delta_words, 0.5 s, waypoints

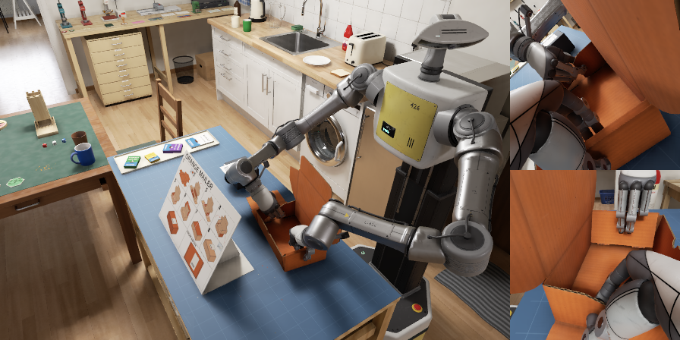R 98 962 1033, 54 82 20, 29 5 -96, 0, tips 19 43 121, 20 57 122, 7 49 68, -11 47 60. L 152 934 809, 0 100 1, 35 1 -94, 30, tips 15 -30 133, 25 -76 136, 7 -76 135, -11 -44 68. Base. Camera 992, -1 59 81, 100 1 0

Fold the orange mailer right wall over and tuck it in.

R down 4 away 1 tipaway 0t503526486i505477484m500500500 L right 1 down 1 near 3 tipaway 2 tipleft 1 close 2t499500500i500502500m500502499r500500500 B500500500
